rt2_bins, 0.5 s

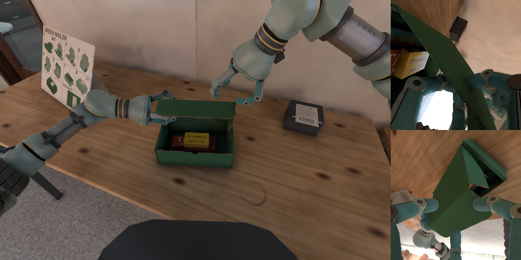R 527 -67 249, 21 38 -90, -97 -2 -24, 58, tips 0 -37 139, 32 18 139, -32 18 138. L 562 71 145, 12 -97 -19, 81 -2 59, 8, tips 0 25 131, 4 2 131, -6 2 131. Base. Head 2 45. Camera 107 3 525, 71 2 -70, 3 -100 0

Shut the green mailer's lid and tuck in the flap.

0 124 207 103 69 139 105 150 128 128 128 128 128 128 128 128 128 128 129 128 128 128 128 232 128 128 128 128 128 128 128 128 128 128 128 128 128 128
